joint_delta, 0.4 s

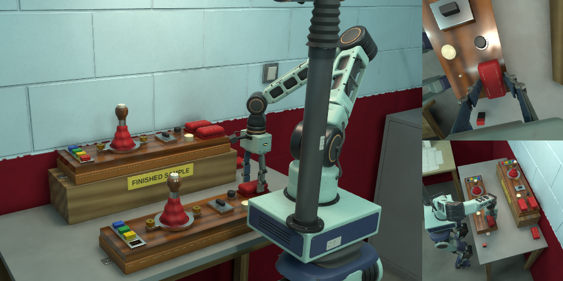R joints 73 50 72 132 -66 53 -47, 371 -86 96, -1 0 -100, 100 1 -1, 62. Torso joints 398. Base. Camera -780 907 751, 77 -55 -32, -57 -82 3

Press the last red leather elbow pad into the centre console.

R528494548469541541457500 T501 B500500500
